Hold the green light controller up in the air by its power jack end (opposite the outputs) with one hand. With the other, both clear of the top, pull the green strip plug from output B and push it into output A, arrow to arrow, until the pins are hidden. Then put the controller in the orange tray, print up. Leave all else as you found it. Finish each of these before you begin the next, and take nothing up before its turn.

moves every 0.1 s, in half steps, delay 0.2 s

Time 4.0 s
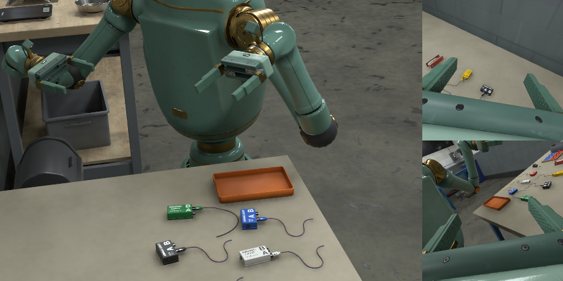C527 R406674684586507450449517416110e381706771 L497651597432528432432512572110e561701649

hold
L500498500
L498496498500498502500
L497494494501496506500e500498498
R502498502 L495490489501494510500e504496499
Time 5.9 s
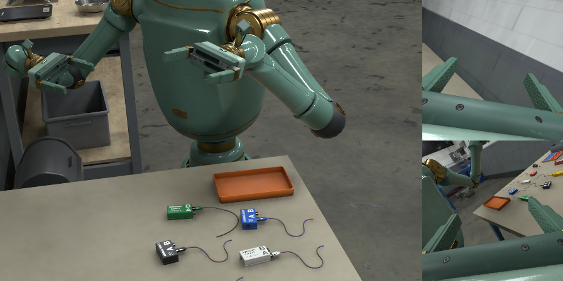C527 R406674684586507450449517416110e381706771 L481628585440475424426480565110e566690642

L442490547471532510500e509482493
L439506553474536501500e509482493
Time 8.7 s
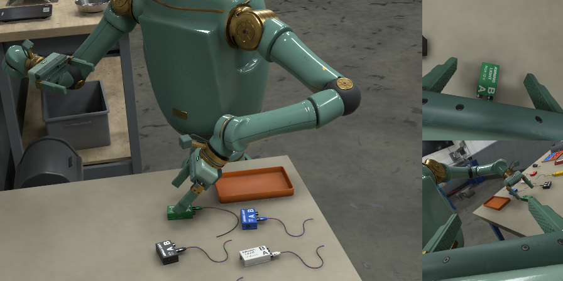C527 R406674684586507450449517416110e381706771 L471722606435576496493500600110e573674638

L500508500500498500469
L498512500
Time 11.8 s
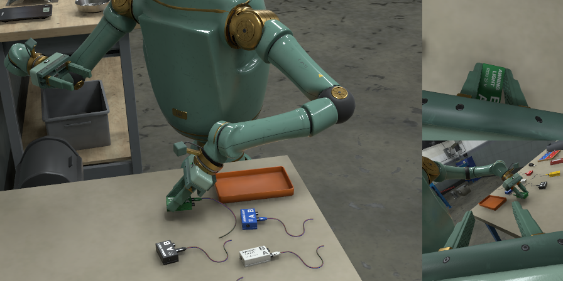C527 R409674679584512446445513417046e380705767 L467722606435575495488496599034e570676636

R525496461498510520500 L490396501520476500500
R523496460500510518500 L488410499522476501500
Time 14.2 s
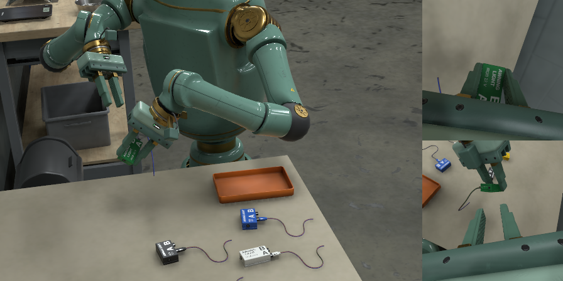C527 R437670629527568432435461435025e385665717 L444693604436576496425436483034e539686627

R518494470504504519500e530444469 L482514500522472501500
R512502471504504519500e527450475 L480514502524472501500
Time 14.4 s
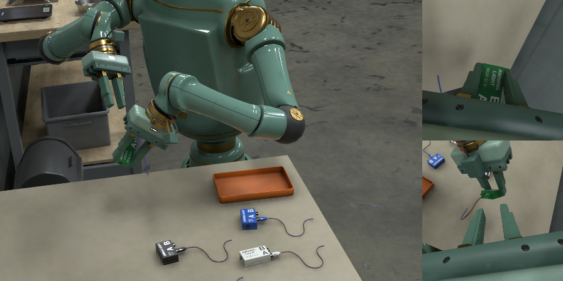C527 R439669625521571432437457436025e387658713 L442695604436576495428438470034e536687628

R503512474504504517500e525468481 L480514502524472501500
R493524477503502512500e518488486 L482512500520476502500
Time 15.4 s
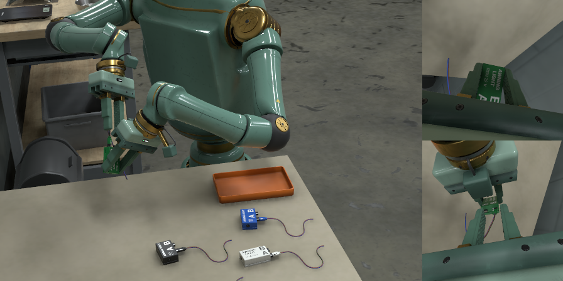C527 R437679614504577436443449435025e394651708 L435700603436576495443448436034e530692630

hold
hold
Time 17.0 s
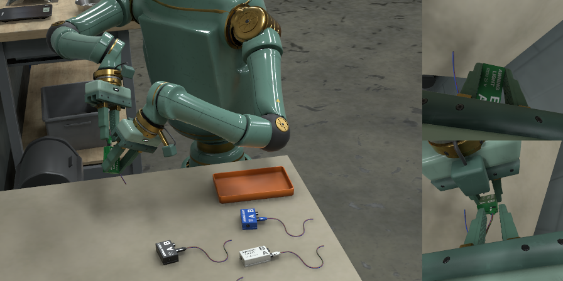C527 R434684612503576435443448436021e394654708 L435700603436576495443448436034e530692630

hold
hold
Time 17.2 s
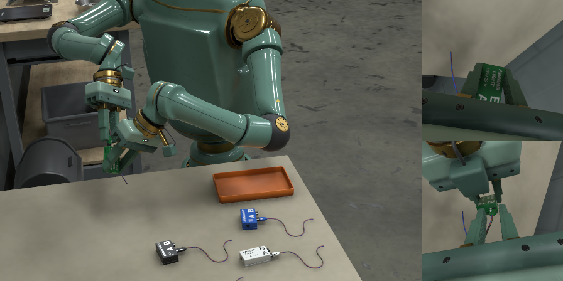C527 R434685612502576435443448436021e394654708 L435700603436576495443448436034e530692630

R502498502500500500478
hold
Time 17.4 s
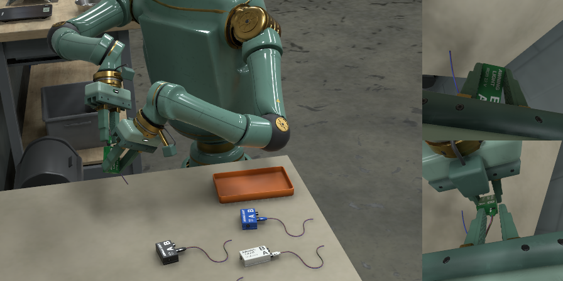C527 R434685612502576435443448436021e394654708 L435700603436576495443448436034e530692630

hold
hold
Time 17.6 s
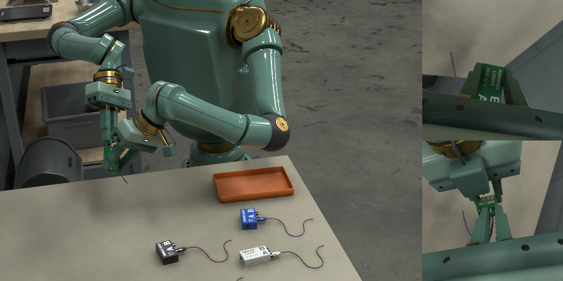C527 R434685612502576435443448436009e394654708 L435700603436576495443448436034e530692630

hold
hold
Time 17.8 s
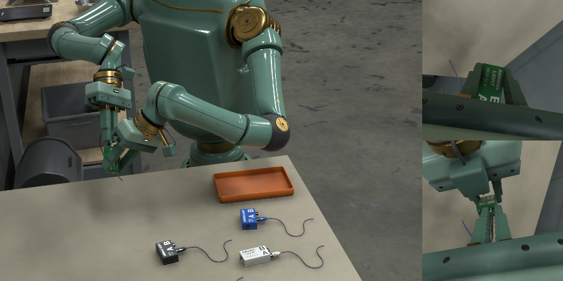C527 R434685612502576435443448436009e394654708 L435700603436576495443448436034e530692630

hold
hold
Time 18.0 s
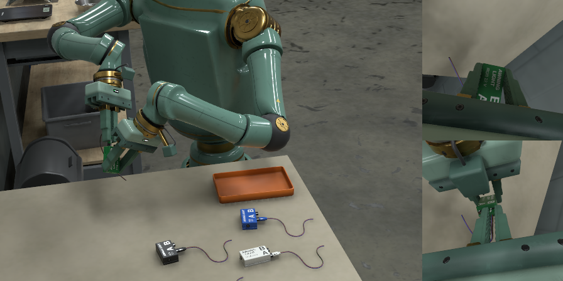C527 R434685612502576435443448436009e394654708 L435700603436576495443448436034e530692630

R500496502
R501492506
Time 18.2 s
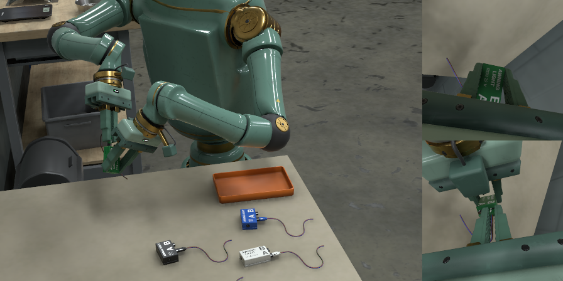C527 R434685612502576435443448436009e394654708 L435700603436576495443448436034e530692630

R501490508
R501488510
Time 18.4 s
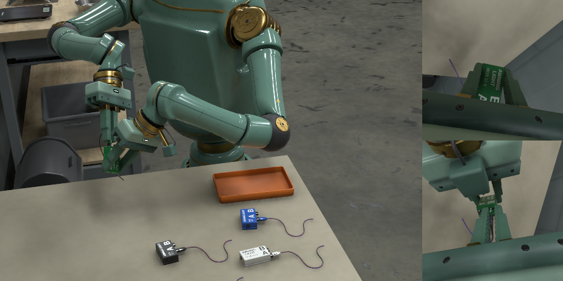C527 R434684612502576435443448436009e394654708 L435699604435576495443448436034e530692630

R503488512 L500502498500498498500
R504490515
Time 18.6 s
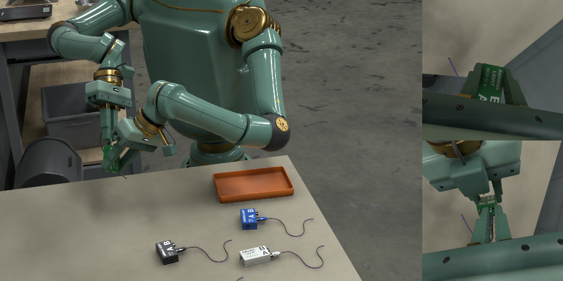C527 R434684613502576435443448436009e394654708 L435699604435576496443448436034e530692630

R508500515
R514510516
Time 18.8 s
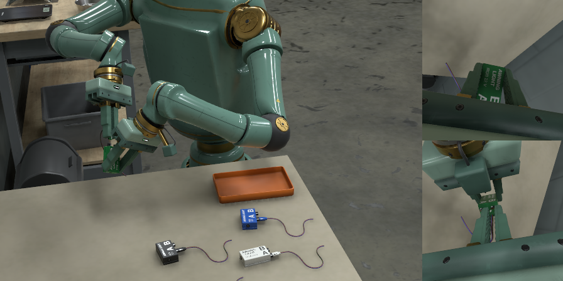C527 R434683614503576435443448436009e393653709 L435700603436577495443449436034e529692630

R513512512
R509510507
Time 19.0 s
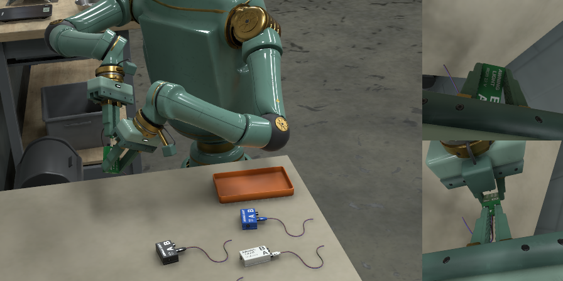C527 R436684616502576435443448436009e392653709 L435700603436577495443449436034e529692630

R504508500
R502506498 L502498500
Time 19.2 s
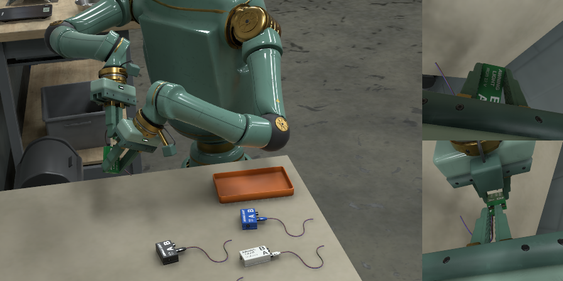C527 R437685617502576435443448436009e392654709 L435700603436577495443449436034e529692630

hold
hold
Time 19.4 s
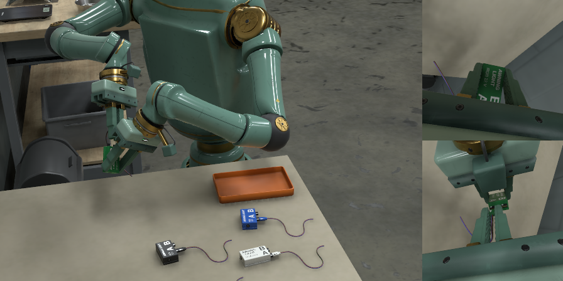C527 R437686616502576436443448436009e392654709 L435699603436577495443449436034e529692630

hold
hold
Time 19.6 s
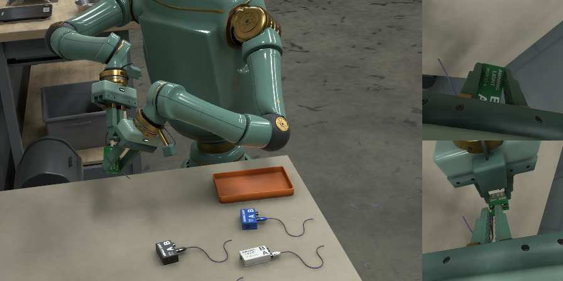C527 R437686616502576435443448436009e392655709 L435699603436577495443449436034e530692630

hold
hold
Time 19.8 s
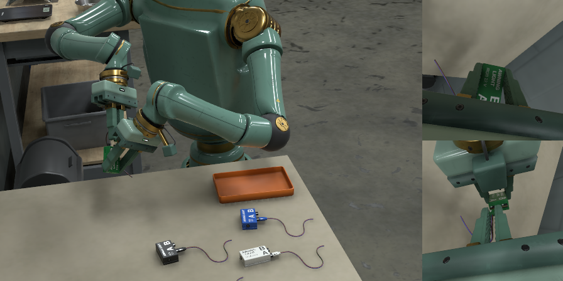C527 R437686616502576435443448436009e392655709 L435699603436577495443449436034e530692630

R500500500
hold
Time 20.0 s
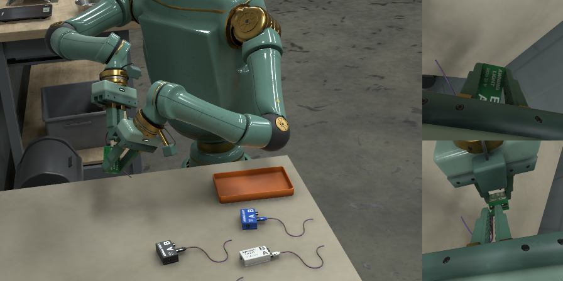C527 R437686616502576435443448436009e392655709 L435699603436577495443449436034e530692630

R498502498
R499504496
R500506496
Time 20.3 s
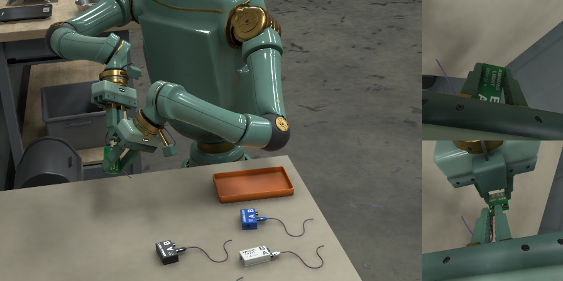C527 R437686616503576435443448436009e393655709 L435700603436577495443449436034e530692630

R500506498
R500504498
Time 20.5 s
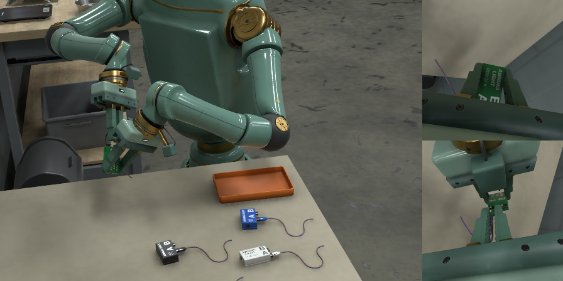C527 R437686616503576435443448436009e393655709 L435700603436577495443449436034e529692630

hold
hold
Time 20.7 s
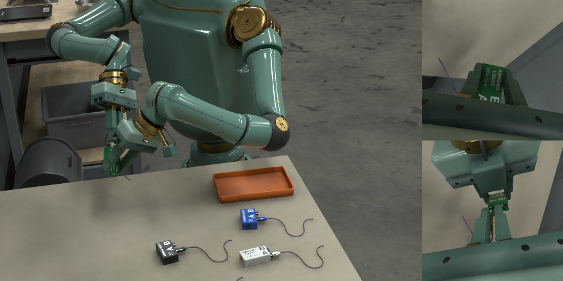C527 R437687615503576435443448436009e393655709 L435700603436577495443449436034e530692630

hold
R500506496
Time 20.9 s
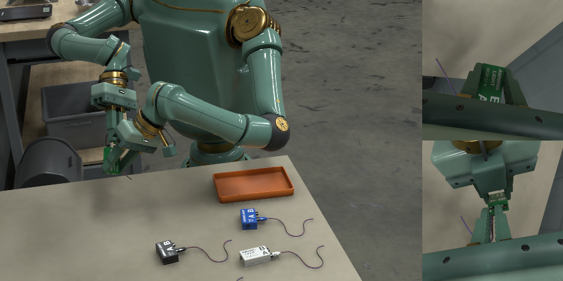C527 R437687615503576435443448436009e393655709 L435700603436577495443449436034e530692630

R501510494
R499514492e504496497
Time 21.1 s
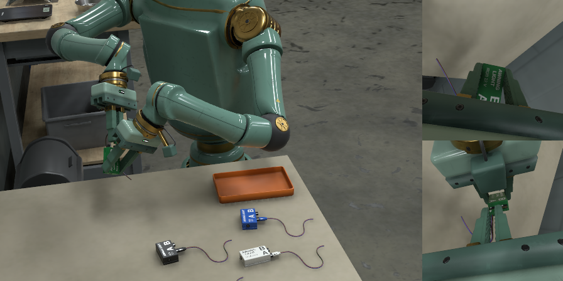C527 R437687615503576435443448436009e393655709 L435700603436577495443449436034e530692630

R499514490e504492499
hold
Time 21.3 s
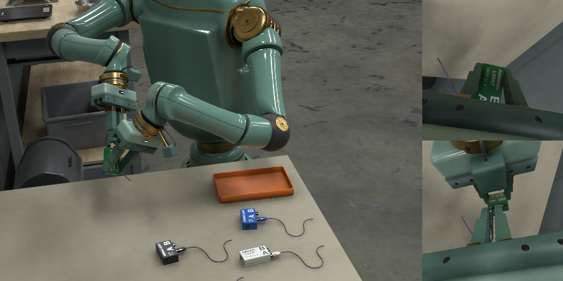C527 R437687615503576435443448436009e393655708 L436700603436577494443449436034e530692630

hold
R500502500
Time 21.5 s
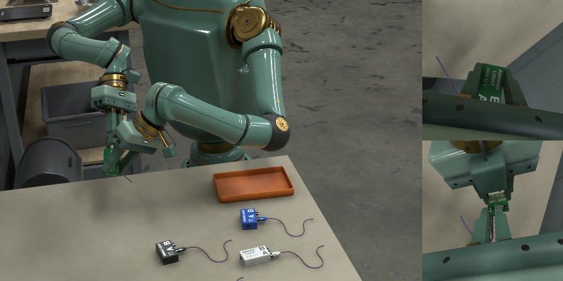C527 R437688614503576435443448436009e394654708 L436700602437577494443449436034e530692630

R500498504
R499494506
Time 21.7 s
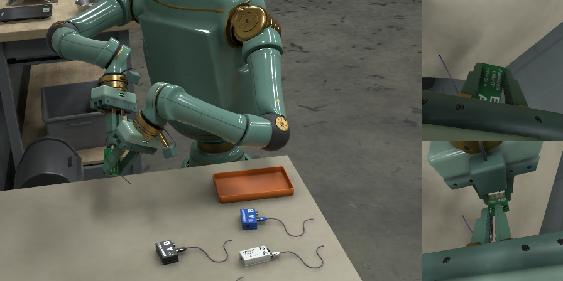C527 R437688614503576435443448436009e394654708 L436700602436577494443448436034e530692630

R501492508
hold
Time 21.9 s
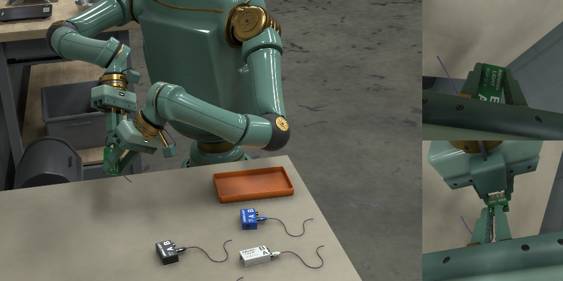C527 R437688615503576435443448436009e393653709 L435700603436577495443448436034e530692630

hold
hold
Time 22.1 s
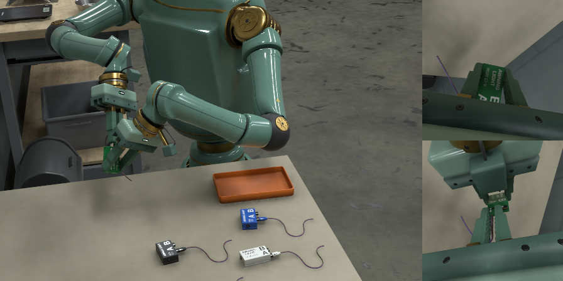C527 R437687615502576435443448437009e393653709 L435699604436577495443449436034e530692630

hold
R500496502500500500517
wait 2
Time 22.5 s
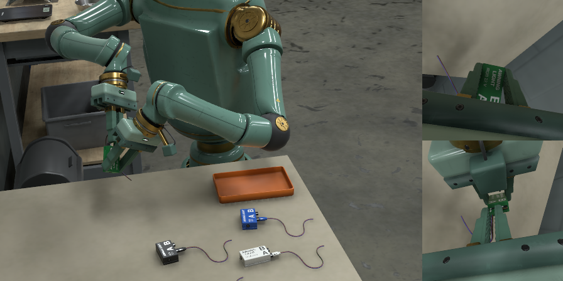C527 R437687615502576435443448437009e393653709 L435699604436577495443449436034e530692630

R502498502
R503494504
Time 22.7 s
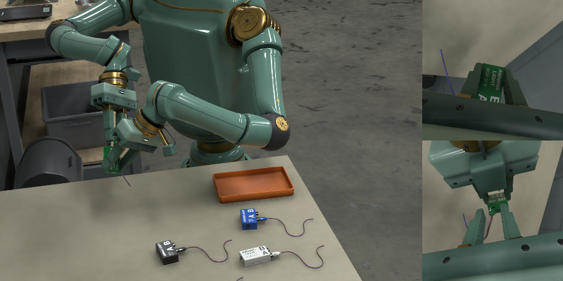C527 R437687615502576435443448437026e393653709 L435699603436577495443449436034e530692630

R505488507
R510472515
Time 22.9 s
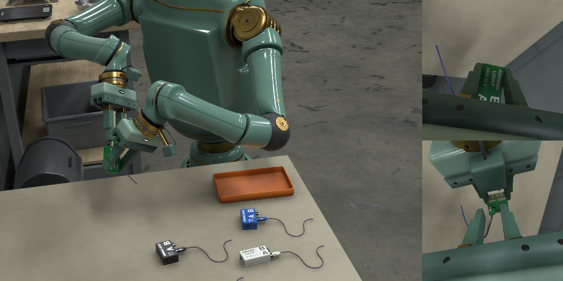C527 R437687615502576435443448436026e393653709 L435699603436577495443449436034e530692630

R517450526
R524432533
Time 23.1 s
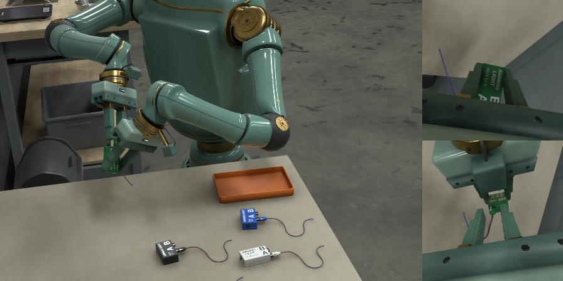C527 R437685616502576435443448436026e392651709 L435699603436577495443449436034e530692630

R528422538
R524428533
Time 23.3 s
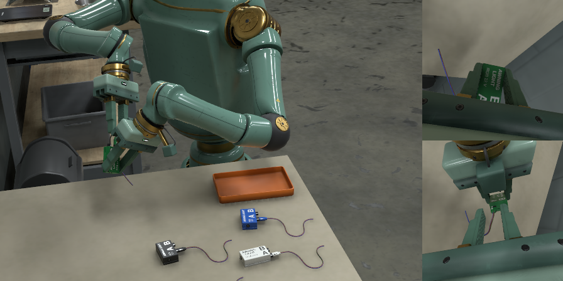C527 R439679620503576435443448437026e391646709 L435699603436577495443449436034e530692630

R519448526
R510470515
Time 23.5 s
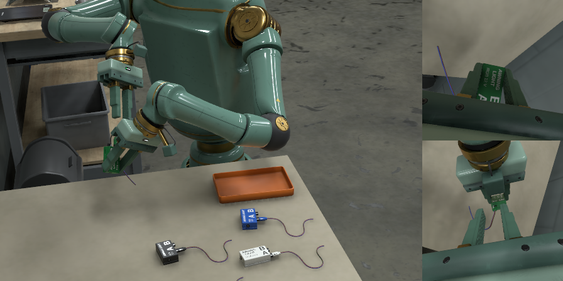C527 R442670623502576435443448437026e391640710 L435699603436577495443449436034e530692630

R505488507
hold
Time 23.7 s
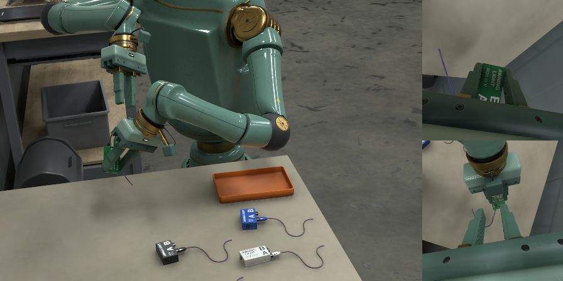C527 R444666626502576435443448437026e391638710 L436699603436577495443449436034e530692630

hold
hold
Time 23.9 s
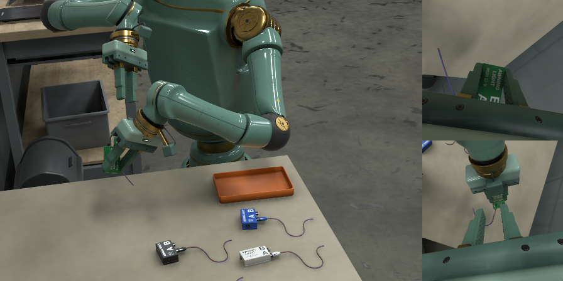C527 R444665626503576435443448436026e392638710 L435700603436577495443449436034e530692630

hold
hold
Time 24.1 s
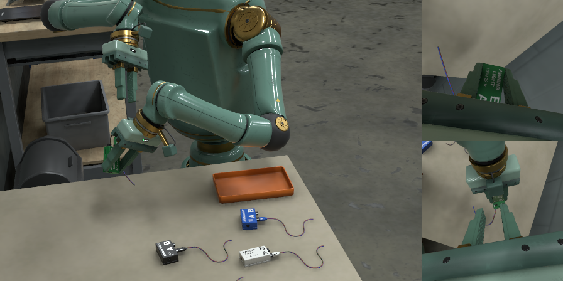C527 R445665626503576435443448436026e392638710 L435699603436577495443449436034e530692630

hold
hold
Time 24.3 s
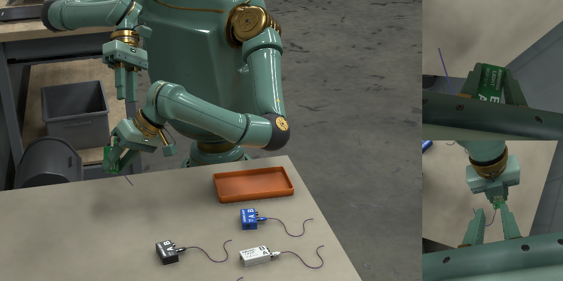C527 R444665626503576435443448436026e392638710 L435699603436577495443449436034e530692630

hold
hold
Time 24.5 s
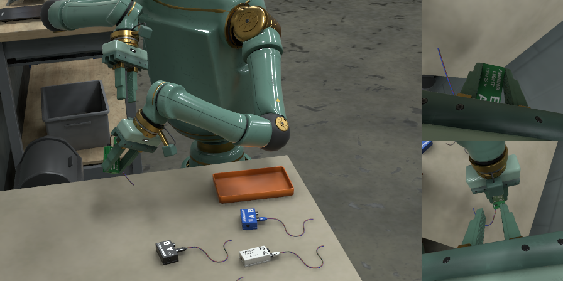C527 R445665626503576435443448436026e392638710 L435699603436577495443449436034e530692630

L507498505498504500500
L515494508494508499500
L531490512488512501500
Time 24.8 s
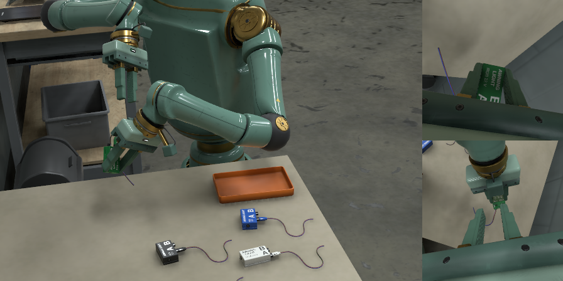C527 R444665626503576435443448436026e392638710 L436699603436577495443449436034e530692630

L544488517484518500500
L554486521480524500500
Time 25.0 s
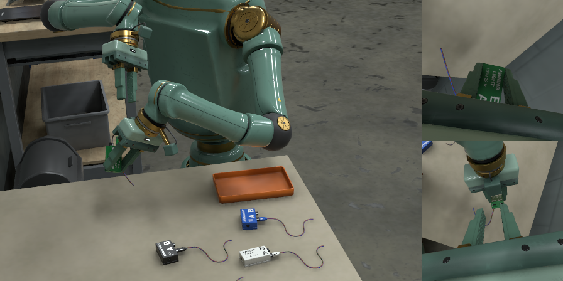C527 R444665626503576435443448436026e392638710 L438699604436577495441447440034e534691630

L560486521478528497500
L564486524476528497500
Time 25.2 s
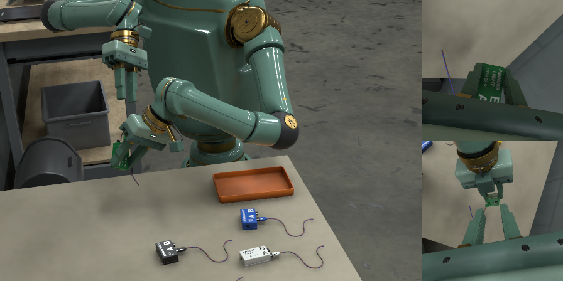C527 R445665626503576435443448436026e392638710 L443698606436576494437443448034e540690630

L566486524476528499500
L564486524476530499500
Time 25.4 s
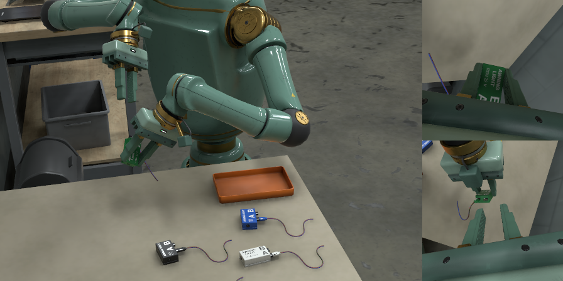C527 R444665626503576435443448436026e392638710 L450696608436576494431439460034e548688631

L564488524476530497500
L566488524476528497500e572472525
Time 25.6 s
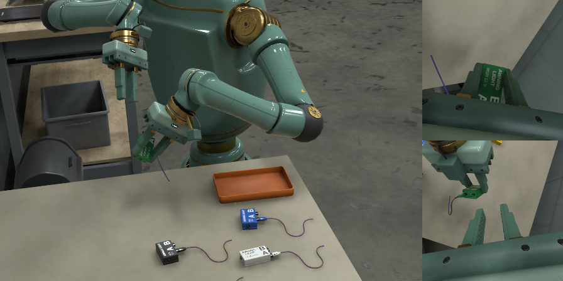C527 R445665626503576435443448436026e392638710 L457695611435576494428436473034e556685633

L566488524476528499500
L564490524476528497500
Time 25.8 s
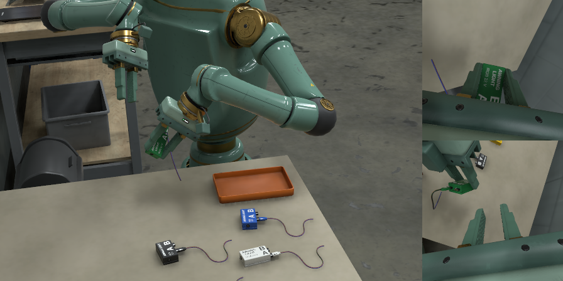C527 R445665626503576435443448436026e392638710 L463693614436576494425435487034e564682635

L564492524474528497500
L564492524474528497500e554498549
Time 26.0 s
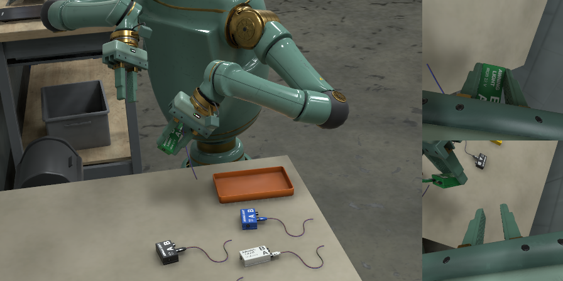C527 R445665626503576435443448436026e392638710 L470692616435576493424435501034e571679639

L566492524476528497500
L566494524476528497500
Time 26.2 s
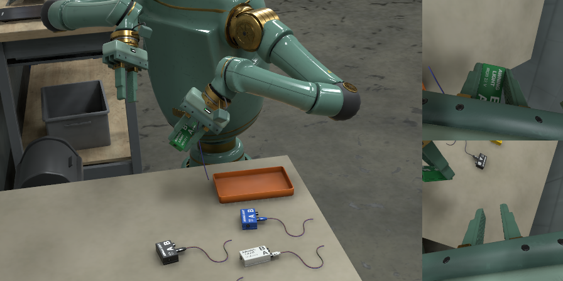C527 R445665626503576435443448436026e392638710 L477691619435576493424437516034e577678644

L564496524474528497500
L564496522474528497500
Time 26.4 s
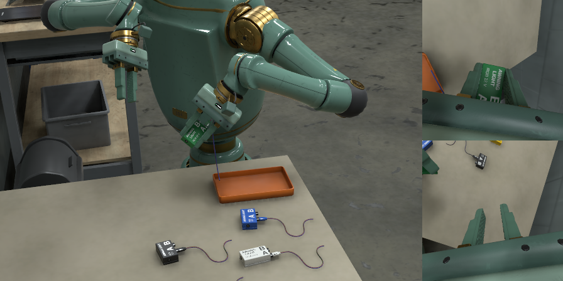C527 R444665626503576435443448436026e392638710 L484690621435576493426439529034e581681651

L564496522476528495500
L566498524476528495500
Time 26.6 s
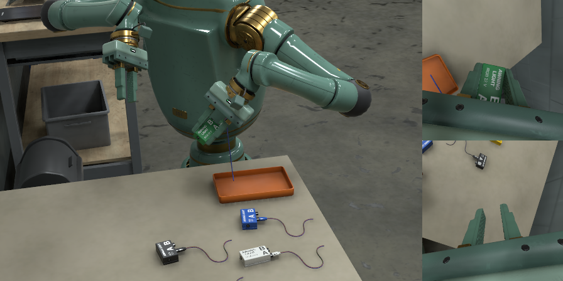C527 R445665626503576435443448436026e392638710 L491690624435576492429444543034e585684658

L566498524476528497500
L564498524474528497500
